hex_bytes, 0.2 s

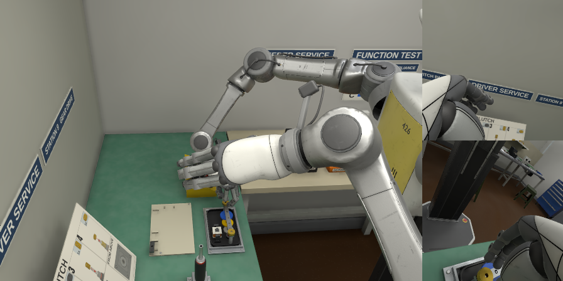R 87 891 936, 1 100 -3, 73 -3 -68, 31, tips 15 27 134, 26 74 135, 7 74 135, -11 43 71. L 25 382 496, -33 67 67, 91 3 41, 104, tips 9 10 133, 25 -112 135, 7 -113 135, -11 -113 131. Camera 1776, 2 56 83, 100 -4 0

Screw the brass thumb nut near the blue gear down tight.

7F67FE81180282B311B468008008008008008008008008008008008007FB7FE7FC800800800000800800800800800800800800800800800800
